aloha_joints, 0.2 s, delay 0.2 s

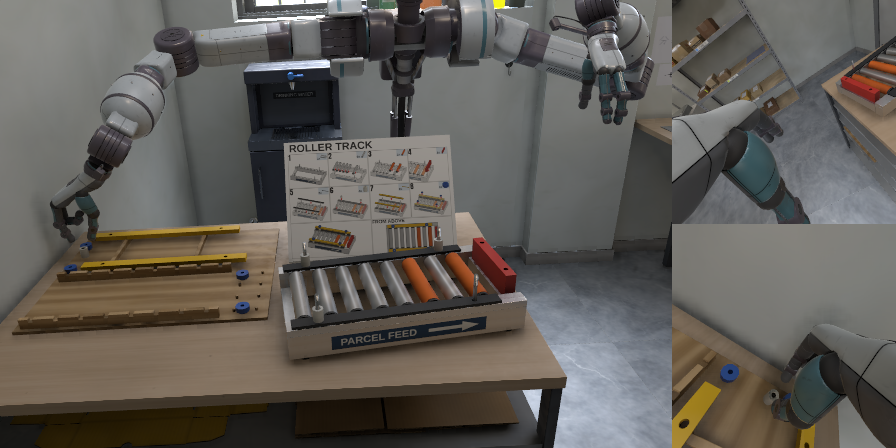R joints 114 90 -118 82 53 -67 97, 498 -907 920, 1 0 -100, 0 -100 0, 16, tips 21 33 153, 23 83 155, 9 54 93. L joints 37 69 5 135 66 -94 40, 524 379 1180, 0 0 -100, -100 0 0, 119, tips 21 14 152, 30 -130 154, 6 -130 154. Torso joints 511. Base. Camera 1812 -271 1512, -91 1 -42, 4 100 -5
[0.644, 1.202, 0.088, 2.364, 1.146, -1.645, 0.701, 1.00, 0.021, 0.014, 0.152, 0.030, -0.130, 0.154, 0.006, -0.130, 0.154, 1.985, 1.576, -2.054, 1.425, 0.931, -1.162, 1.695, 0.13, 0.021, 0.033, 0.153, 0.023, 0.083, 0.155, 0.009, 0.054, 0.093, 0.511, 0.000, 0.000, 0.000]

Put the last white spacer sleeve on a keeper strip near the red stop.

[0.646, 1.202, 0.085, 2.364, 1.146, -1.645, 0.701, 1.00, 0.021, 0.014, 0.152, 0.030, -0.130, 0.154, 0.006, -0.130, 0.154, 1.960, 1.556, -2.065, 1.407, 0.938, -1.140, 1.723, 0.13, 0.021, 0.033, 0.153, 0.022, 0.083, 0.155, 0.009, 0.054, 0.093, 0.511, 0.000, 0.000, 0.000]
